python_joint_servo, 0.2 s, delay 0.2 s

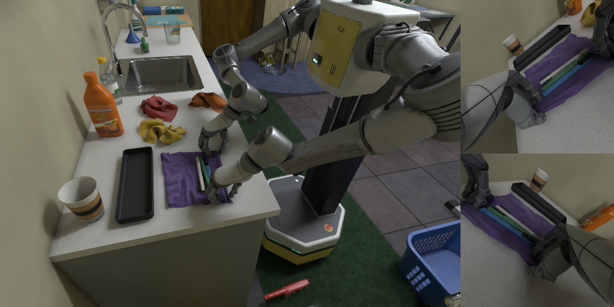R joints 63 17 -81 104 25 -90 98, 581 110 931, 1 3 -100, 100 3 1, 25, tips 15 30 134, 25 71 136, 6 71 135, -12 72 131. L joints 82 75 -124 117 10 -34 109, 599 310 931, 1 -4 -100, -99 11 -2, 26, tips 15 -30 134, 25 -72 135, 6 -71 135, -11 -72 131. Torso joints 793. Base. Camera 727 755 1505, -23 -72 -66, -96 28 3
right.servo_j([1.105, 0.303, -1.416, 1.807, 0.435, -1.568, 1.716])
right.gripper.move(0.025)
right.move_thumb(0.015, 0.030, 0.134)
right.move_index(0.025, 0.071, 0.136)
right.move_middle(0.006, 0.071, 0.135)
right.move_ring(-0.012, 0.072, 0.131)
left.servo_j([1.436, 1.306, -2.162, 2.045, 0.177, -0.586, 1.906])
left.gripper.move(0.026)
left.move_thumb(0.015, -0.030, 0.134)
left.move_index(0.025, -0.072, 0.135)
left.move_middle(0.006, -0.071, 0.135)
left.move_ring(-0.011, -0.072, 0.131)
torso.move(0.793)
base.move(0.000, 0.000, 0.000)

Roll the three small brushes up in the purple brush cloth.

right.servo_j([1.101, 0.300, -1.419, 1.794, 0.433, -1.558, 1.713])
right.gripper.move(0.026)
right.move_ring(-0.012, 0.072, 0.132)
left.servo_j([1.424, 1.298, -2.156, 2.031, 0.172, -0.581, 1.910])
left.move_thumb(0.016, -0.030, 0.134)
left.move_index(0.025, -0.071, 0.135)
